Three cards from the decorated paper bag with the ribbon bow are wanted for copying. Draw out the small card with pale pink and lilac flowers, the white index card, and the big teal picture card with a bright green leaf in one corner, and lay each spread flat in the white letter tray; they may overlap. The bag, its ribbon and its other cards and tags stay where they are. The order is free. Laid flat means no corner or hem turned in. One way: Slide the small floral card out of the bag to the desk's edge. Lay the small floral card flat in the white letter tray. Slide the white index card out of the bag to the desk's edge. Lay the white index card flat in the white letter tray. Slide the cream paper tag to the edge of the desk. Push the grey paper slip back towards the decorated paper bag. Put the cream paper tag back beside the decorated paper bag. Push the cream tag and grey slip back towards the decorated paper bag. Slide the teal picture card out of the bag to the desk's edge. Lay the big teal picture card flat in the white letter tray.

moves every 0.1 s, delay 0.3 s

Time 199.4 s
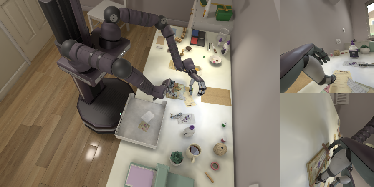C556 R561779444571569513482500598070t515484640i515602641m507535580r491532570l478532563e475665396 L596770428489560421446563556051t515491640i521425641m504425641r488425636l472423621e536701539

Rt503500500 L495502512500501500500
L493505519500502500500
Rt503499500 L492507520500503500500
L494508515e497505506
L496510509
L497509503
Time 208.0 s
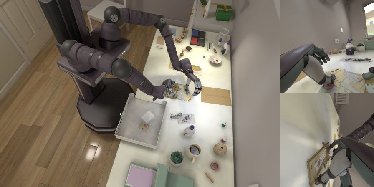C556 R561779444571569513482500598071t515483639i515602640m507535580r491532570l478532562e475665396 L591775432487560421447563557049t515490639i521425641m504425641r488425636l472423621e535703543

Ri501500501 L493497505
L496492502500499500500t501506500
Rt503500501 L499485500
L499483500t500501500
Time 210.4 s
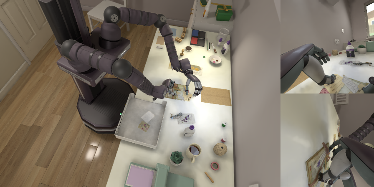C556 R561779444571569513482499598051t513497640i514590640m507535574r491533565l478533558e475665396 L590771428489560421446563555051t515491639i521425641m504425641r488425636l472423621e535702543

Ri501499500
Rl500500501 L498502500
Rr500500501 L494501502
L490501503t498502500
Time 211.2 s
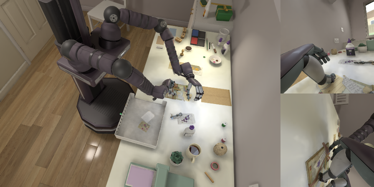C556 R561779444571569513482499598051t513497640i514590640m507535578r491533568l478532561e475665396 L592775422488560421446563556048t516488639i521425641m504425641r488425636l472423621e535706536

L491498503t499506500
L495494502t499507500
L497488500
L499485500t500505500e500494506
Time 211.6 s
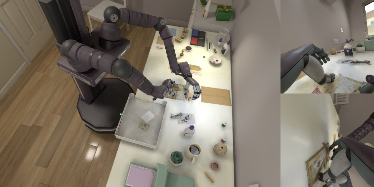C556 R561779444571569513482499598051t513497640i514590640m507535578r491533569l478532561e475665396 L588775424488560421446563556047t515488640i521425641m504425641r488425636l472423621e535705540

L499487500t501500500
Lt501497500
hold
hold
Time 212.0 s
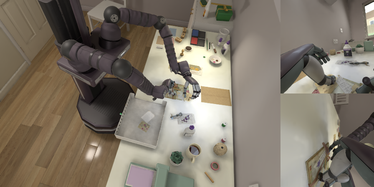C556 R561779444571569513482499598051t513497640i514590640m507535578r491533568l478532561e475665396 L586772424488560421446563556054t514494640i521425641m504425641r488425636l472423621e535704543

Lt500499500
R498500499t502499500 L499499499
R497492499t502498500i501500501 L502500497
R497484499499501500500t502494500i501504501m500500501r500499501l500499501 L506501495
R495482501500506500500t502491500i501506500r500499502 L508502493
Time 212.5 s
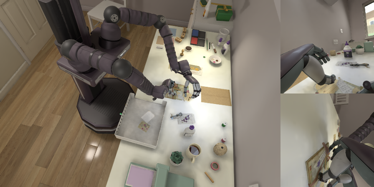C556 R561779444571569513482499598051t513497640i514590640m507535578r491533568l478532561e475665396 L587771424488560421446563556051t515491640i521425641m504425641r488425636l472423621e535703544

R493486503500513499500m500500501 L509502493
R488493504500517500500i500503500 L509502492
R485498505500519501500t500499500i500501500 L509502492
R483500506500520501500 L508501494
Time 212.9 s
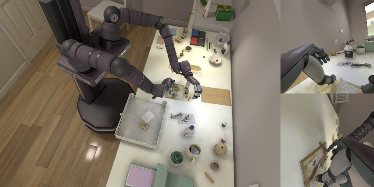C556 R560776444571569510486500599061t515489640i515595641m507535579r491532570l478531562e474662395 L589771423488560421446563556051t515491640i521425641m504425641r488425636l472423621e535703541

R484500506499521501500 L505501496
R485502503499521500500
R488505501499518500500 L499499499
R491510500499513500500 L499502500
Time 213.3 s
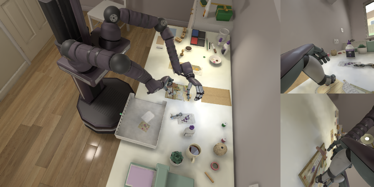C556 R556775445572569496507499600064t515487640i515596641m507535580r491532570l478531562e473656396 L592772420488560421446563556051t515491640i521425641m504425641r488425636l472423621e536704536

R494516500 L499507500
R497515499 L499509500
R498511500
R499505500500501500500 L496503501
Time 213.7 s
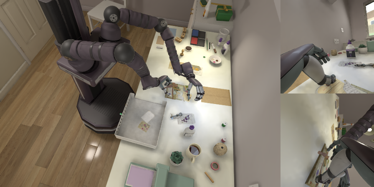C556 R553777445570569482525499597064t515487640i515596641m507535580r491532570l478531562e478652408 L592773420488560421446563556051t515491640i521425641m504425641r488425636l472423621e536704535

R499503499 L493502502
Rt503500500i501501500 L489501504
Rt504500500 L487500505t499504500e497503514
L487499506t499505500e497503516
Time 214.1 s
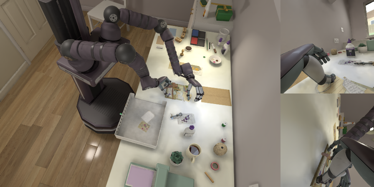C556 R553780445570569480527500596064t512487640i514596640m507535580r491532570l478531562e480654410 L592775420488560421446563556048t515488640i521425641m504425641r488425636l472423621e535706534

Rt505500500i502501501 L486499506t499506500
L489498505t499507500
Rt506500500 L492497504
Ri502501500 L496493502t500507500
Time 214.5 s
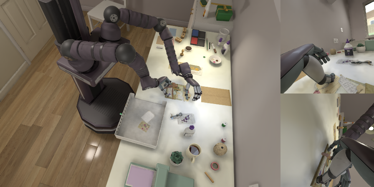C556 R553780445570569480527500596064t512487639i514596640m507535580r491532570l478531562e480654410 L588775422488560421446563556047t515487639i521425641m504425641r488425636l472423621e535706538

Rt506500500 L498487500
Rt506500500i502501500 L499485500
Rt506500500 L499488500t500498500
Rt507500500 Lt500496500
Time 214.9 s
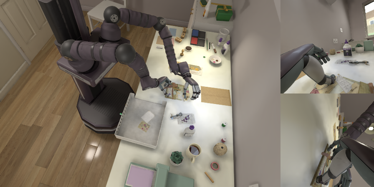C556 R553779445570569481527500596064t513488639i515597641m507535580r491532570l478531562e479654410 L586774423488560421446563556051t515491639i521425641m504425641r488425636l472423621e534706541

hold
hold
R498503500t507499501
R498502500 L498499499500501500500
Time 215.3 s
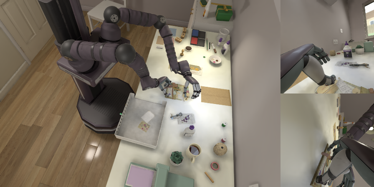C556 R553779445570569481527500596064t514488639i515597640m507535580r491532570l478531562e480654410 L586771423488560421446563556051t515491639i521425641m504425641r488425636l472423621e535704543

R498498500 L496499500500503500500
R498493499t504506500i501494500 L493499500500506500500
R498487499t501511500i500488500 L491499500500508500500
R499484500 L489499500500509500500
R501486501500496500500t498510500i499488500 L489499501500509500500
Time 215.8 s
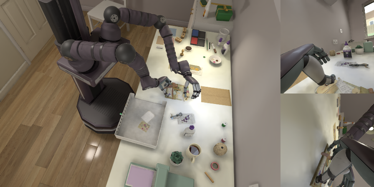C556 R553779445570569480527500596064t515487640i515596641m507535580r491532570l478531562e480654410 L586771423488560421447563556050t515491639i521425641m504425641r488425636l472423621e535703543

R503491502500491500500i500495500 L489500501500509500500
R504496502500488500500t499505500i500495500 L489500501500509500500
R505499502501487500500i500497500 L488500500500509500500
R505500502501487500500 L489500500500509500500
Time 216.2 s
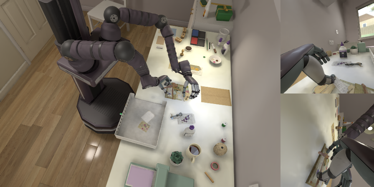C556 R553775445570569481526500596046t516499640i515583641m507535580r491532570l478531562e478650410 L583771424480560423452563561050t515491639i521425641m504425641r488425636l472423621e536700540

R504500503501486500500t500502500 L489500501500509500500
R504500502500486500500 L489500501500509500500
R505499502500486499500t500502500 L489500501500509500500
R505500502500487499500t501510499i501487497m500500499r500501498l500501499 L492499500500507500500
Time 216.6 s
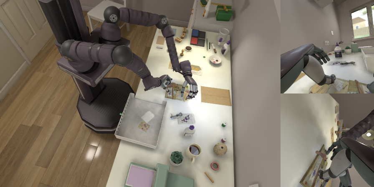C556 R555775446571570491513500599038t515504640i515578641m507535580r491532570l478531562e476652403 L579771424472560425459563566050t515491639i521425641m504425641r488425636l472423621e537698536

R504502501500488499500t500501500i500499500m500500501r500501500l500500501
R502506501i500503501m500500501l500500501 L498502500
R501510500500495500500r500500501 L499505500
R500513502 L499507500
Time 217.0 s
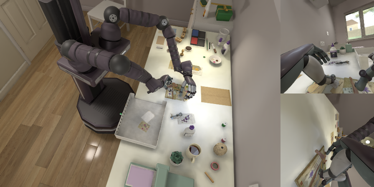C556 R557775448572569502497500600032t515508640i515574640m507535579r491532570l478532562e473658394 L575771425465560428465563569050t515491639i521425641m504425641r488425636l472423621e538698532

R499514501 L499508500e497510497
R499510500 Le498509497
L498503500
Rt502500500i500501500 L495500499
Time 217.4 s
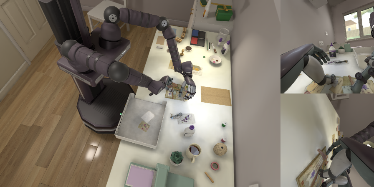C556 R557778448572569507490500599035t515507640i515577641m507535580r491533570l478532563e471665390 L575773425464560429466563570050t515491639i521425641m504425641r488425636l472423621e538699531

Rt503500500 L491500499
Ri501501500 L488499498500499500500
Rt504500500 L487499498
Rt505500500i501501500 L487499499t501502501
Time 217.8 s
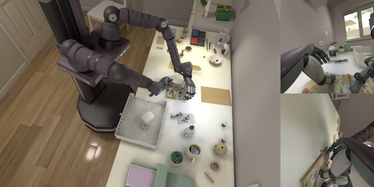C556 R558779448572569508489500599035t513506640i514577641m507535580r491533570l478532563e472667390 L575774425464560429466563570049t515490639i521425641m504425641r488425636l472423621e537700531

L487499498500499499500
Rt505500500i501501501 L490498499t501503501
Rt506500500 L494496499500499500500
L498491500t501503500
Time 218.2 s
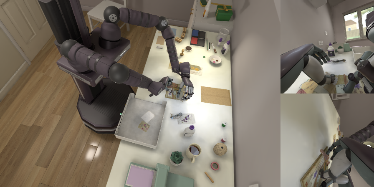C556 R558779448572569508489500599035t513507639i514577640m507535580r491533570l478532563e472667390 L571774424464560428466563570049t515489639i521425641m504425641r488425636l472423621e537699534

Rt506500500 L500485501
Rt507500500i502501500 L506484507500497500500t500501499e499492514
L512488514500494500500t499499500
Rt507499500 L519494523500491500500t499499500
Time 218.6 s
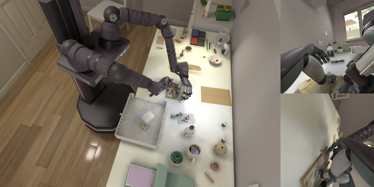C556 R558779448572569508489500599035t513507639i515577641m507535580r491533570l478532563e472667390 L569773424465560428465563569051t515491640i521425641m504425641r488425636l472423621e537698536

L523498528500489500500
L527500531500488500500
L527501532500487500500
Ri500501501 L527501532500487500500e492505524
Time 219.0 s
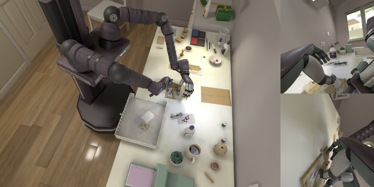C556 R558779448572569508489500599035t514507639i516578640m507535580r491533570l478532563e472666390 L572770426468560427462563568052t515492640i521425641m504425641r488425636l472423621e537696541

Rt507500501 L527501532500487500500e490506525
L527501532500487500500
L526501530500488500500
L519501522500491499500
